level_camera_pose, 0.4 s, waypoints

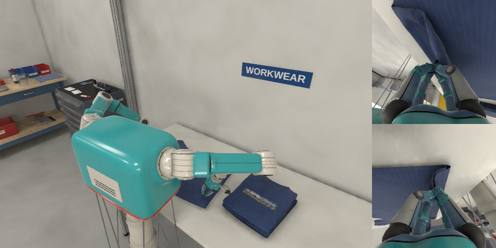R 73 943 922, -41 91 9, -90 -39 -20, 0, tips 0 -2 121, 8 0 128, 0 11 127, -6 0 127. L -323 898 1242, -5 89 -45, 22 45 87, 2, tips 0 7 123, 5 0 123, 0 -9 125, -10 0 124. Base. Camera 1014, -2 48 88, 100 4 0
R518736480459591509410461480000t500500500i500500500m500500500r500500500 L419724560495589455522545587002t500500500i500500500m500500500r500500500 B500500500

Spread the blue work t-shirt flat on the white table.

R520739483457590503411458481000t500520485i457500465m500461466r540500467 L424733567481585451525552582000t500476482i468500472m500535470r534500473
